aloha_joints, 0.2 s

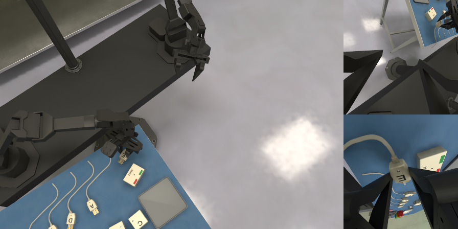R joints 59 40 62 -20 92 134, 367 -86 57, 18 -36 -92, 95 31 6, 29. L joints 14 -30 137 39 51 140, 303 306 159, 30 -58 -76, -62 -72 30, 66. Camera 744 -120 1127, -33 25 -91, 65 76 -2
[0.247, -0.526, 2.385, 0.677, 0.893, 2.446, 1.00, 1.037, 0.692, 1.078, -0.343, 1.607, 2.331, 0.44]

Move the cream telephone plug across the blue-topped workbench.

[0.389, -0.385, 2.288, 0.662, 0.888, 2.429, 1.00, 1.047, 0.808, 0.907, -0.290, 1.724, 2.516, 0.29]
